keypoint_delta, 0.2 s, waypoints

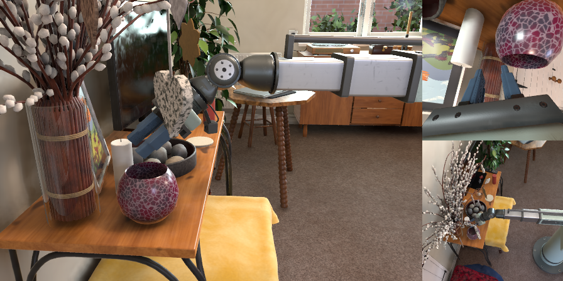R -144 243 666, -76 61 -23, 51 34 -79, 33. Camera 377, 0 34 94, 100 1 0

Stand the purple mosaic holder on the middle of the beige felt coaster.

R497502486506500473512507498
